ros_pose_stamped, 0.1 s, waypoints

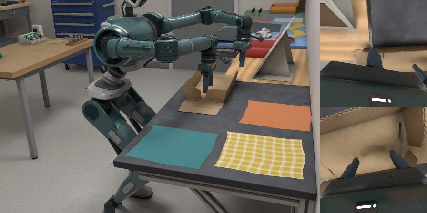R 430 -49 823, 0 0 -100, 4 -100 0, 90. L 541 190 873, 0 0 -100, -24 -97 0, 0. Base. Camera 809 -1572 1358, -35 86 -37, 93 36 -4
right_pose: {position: {x: 0.4302, y: -0.0487, z: 0.8233}, orientation: {x: -1.000, y: -0.018, z: 0.001, w: 0.000}}
right_gripper: {position: 0.0896}
left_pose: {position: {x: 0.5407, y: 0.1902, z: 0.8726}, orientation: {x: 0.993, y: -0.121, z: -0.002, w: 0.002}}
left_gripper: {position: 0.0000}
base: {forward: 0.0000, left: 0.0000, turn_left: 0.000}

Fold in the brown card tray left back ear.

right_pose: {position: {x: 0.4301, y: -0.0487, z: 0.7986}, orientation: {x: -1.000, y: -0.019, z: -0.001, w: 0.001}}
left_pose: {position: {x: 0.5452, y: 0.1919, z: 0.8378}, orientation: {x: 1.000, y: 0.003, z: -0.002, w: 0.002}}
base: {forward: 0.0002, left: 0.0000, turn_left: 0.000}
